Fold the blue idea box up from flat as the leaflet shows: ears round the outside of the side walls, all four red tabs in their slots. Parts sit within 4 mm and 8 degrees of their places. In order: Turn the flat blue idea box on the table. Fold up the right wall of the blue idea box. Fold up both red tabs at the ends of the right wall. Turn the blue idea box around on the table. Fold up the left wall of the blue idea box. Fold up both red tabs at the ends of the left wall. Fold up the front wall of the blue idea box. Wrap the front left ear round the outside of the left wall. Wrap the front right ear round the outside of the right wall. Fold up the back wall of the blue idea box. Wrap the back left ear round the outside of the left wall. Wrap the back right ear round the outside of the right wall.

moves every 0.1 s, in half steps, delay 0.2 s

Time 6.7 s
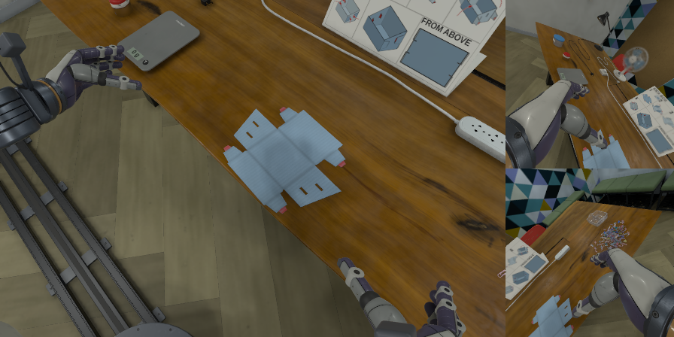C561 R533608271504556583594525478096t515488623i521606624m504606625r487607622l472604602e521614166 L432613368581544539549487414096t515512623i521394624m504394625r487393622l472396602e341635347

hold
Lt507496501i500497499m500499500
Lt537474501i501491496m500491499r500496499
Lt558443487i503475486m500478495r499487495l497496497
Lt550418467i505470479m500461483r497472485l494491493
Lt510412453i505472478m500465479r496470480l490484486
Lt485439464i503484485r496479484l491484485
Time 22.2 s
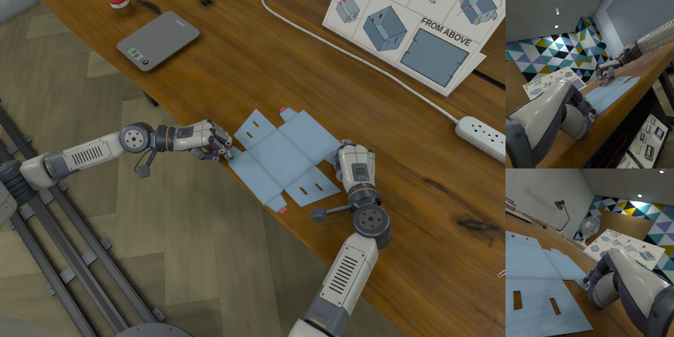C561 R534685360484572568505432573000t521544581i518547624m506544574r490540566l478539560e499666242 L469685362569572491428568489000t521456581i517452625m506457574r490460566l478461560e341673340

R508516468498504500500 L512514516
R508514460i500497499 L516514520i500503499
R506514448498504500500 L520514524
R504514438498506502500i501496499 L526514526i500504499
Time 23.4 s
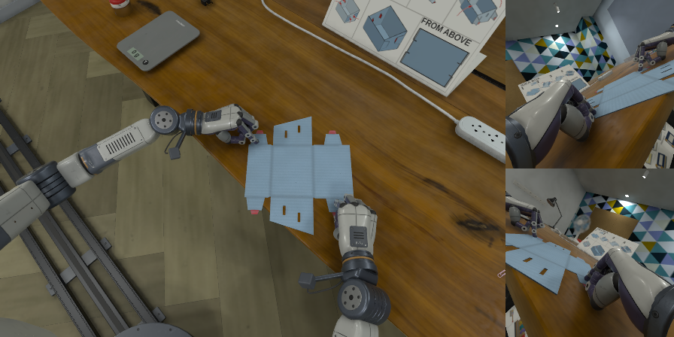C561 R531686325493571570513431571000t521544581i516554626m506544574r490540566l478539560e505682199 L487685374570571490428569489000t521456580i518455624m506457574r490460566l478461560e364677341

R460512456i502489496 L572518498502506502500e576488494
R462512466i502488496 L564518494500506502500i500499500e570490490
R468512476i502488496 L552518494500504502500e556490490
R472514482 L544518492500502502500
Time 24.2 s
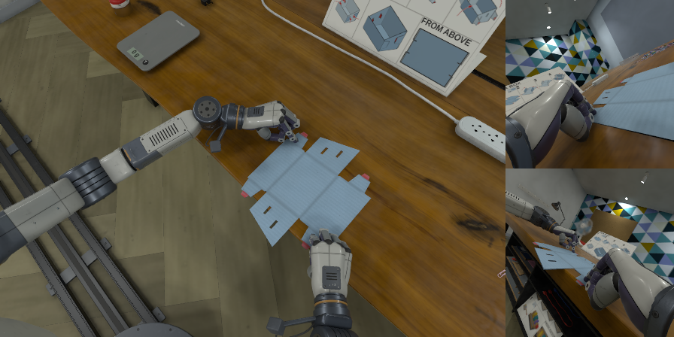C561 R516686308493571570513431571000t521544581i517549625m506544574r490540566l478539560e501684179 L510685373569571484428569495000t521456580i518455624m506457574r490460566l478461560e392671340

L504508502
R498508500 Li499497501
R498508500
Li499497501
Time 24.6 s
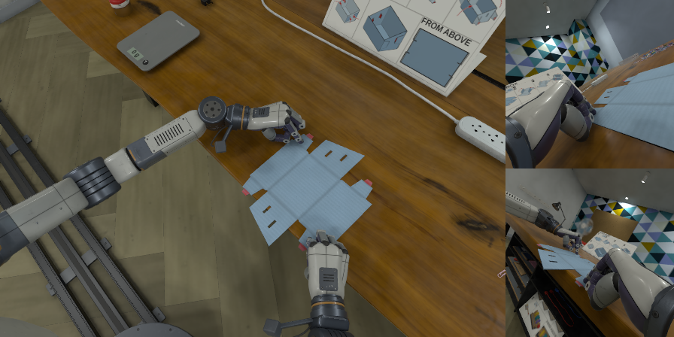C561 R515685307492571570513431571000t521544580i518545624m506544574r490540566l478539560e501684178 L513685372568571484427568495000t521456580i517453624m506457574r490460566l478461560e394671339

Re506492496
Re526470490
Re542448484
Re546440486 L502506502500502502500
Ri501492497e542442490
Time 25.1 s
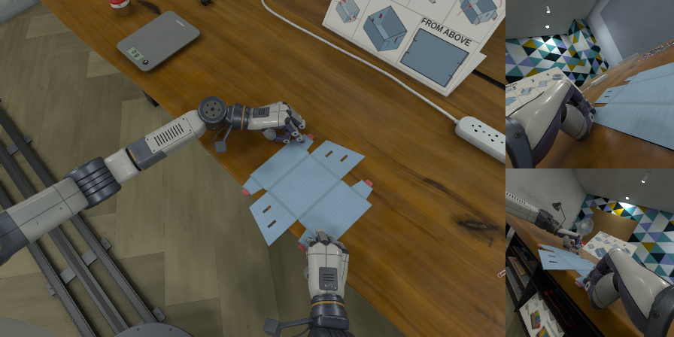C561 R515685307492571570513431571000t521544580i518545623m506544574r490540566l478539560e503682177 L513686372568571484427568495000t521456580i517451625m506457574r490460566l478461560e394671339

Re536448494
Ri501493497e528456496
Ri501495498e522462498
Re518468500 Li500501500
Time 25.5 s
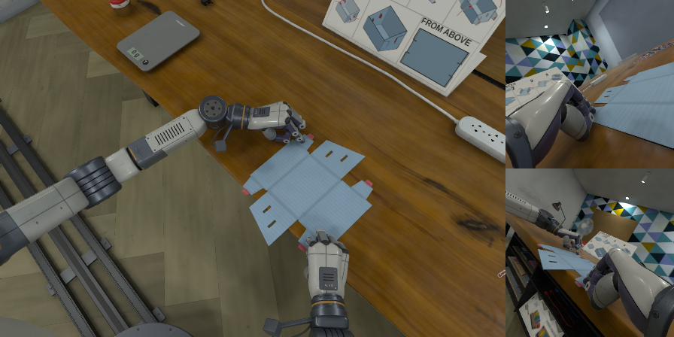C561 R515685307492571570513431571000t521544580i518544623m506544574r490540566l478539560e512670175 L513686372568572483427568496000t521456580i517451625m506457574r490460566l478461560e394670339

Re514476500
Ri501495498e512480500
Ri501496498
Re508484502
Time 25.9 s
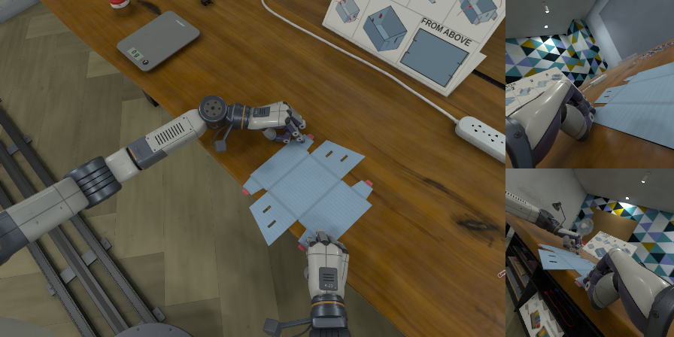C561 R515685307492571570513431571000t521544580i518545624m506544574r490540566l478539560e516664175 L513685372568572483427568496000t521456580i517451625m506457574r490460566l478461560e394670339

hold
R498508500e506488502 L500506502i500501499
R498488500e508482500 L500498502
R494464500i500497499e510476498 L500488502i500502499
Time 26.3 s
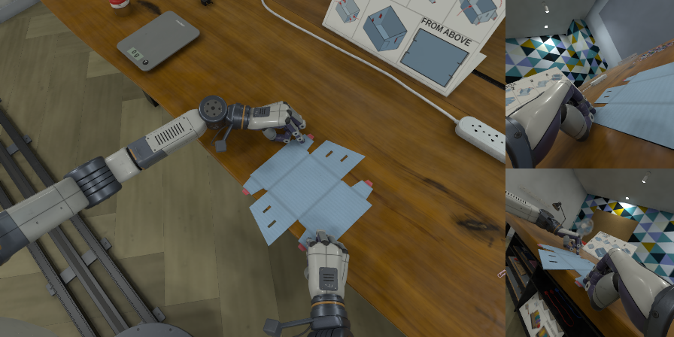C561 R515685307492571570513431571000t521543580i518545623m506544574r490540566l478539560e517660175 L513685372568572483427568496000t521456580i517451625m506457574r490460566l478461560e394670339

R476456506502510500500e490522500 L498478498502498500500
R458466512506522498500i499501501 L492472490502498500500i500503500
R446480516510530498500i500502501 L486480480500498502500i500502500
R448490516512532498500 L482492474500496502500i500501500
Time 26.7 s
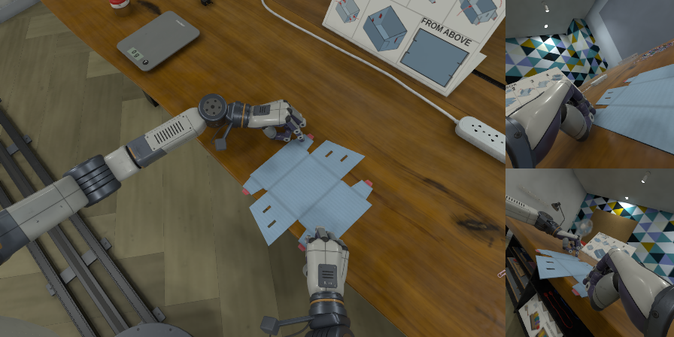C561 R513680308494571570515431571000t521543581i518543623m506544574r490540566l478539560e518659175 L513683372568572484427568496000t521456580i517453624m506457574r490460566l478461560e393670340

R446494516512532498500i500502501 L478500468i500498501
R444496516512534498500i499502501 L476500468500498502500
R444496516512534498500i499502501 L478500468500496502500
R444496518510532498500 L478500468500496502500
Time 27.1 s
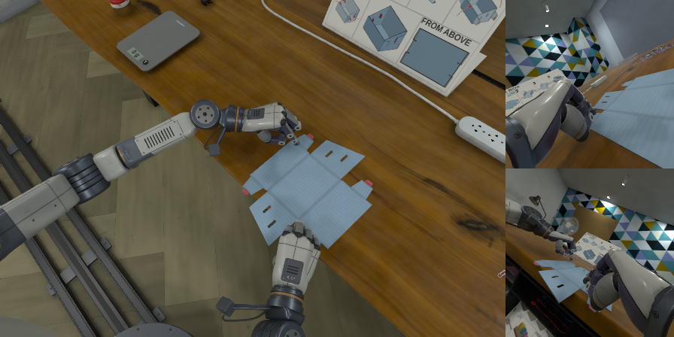C561 R503677311510566574528426561000t521544581i518545624m506544574r490540566l478539560e502684181 L509681367567573486426567495000t521456580i517454624m506457574r490460566l478461560e385671342

R444494518510532498500 L478500466
R444496518510532498500 L478500466500498502500e462490512
R460498512508522498500 L484498478
L494498492
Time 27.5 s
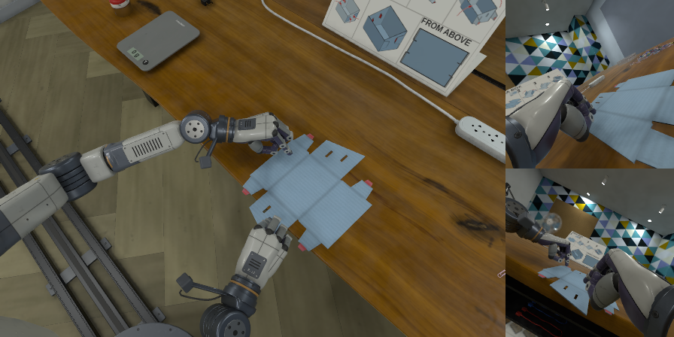C561 R492675315529560575541422547000t521544580i517546624m506544574r490540566l478539560e477702193 L504681360566574488425566493000t521456580i518452625m506457574r490460566l478461560e377672344

hold
R502500500500500500500
hold
hold
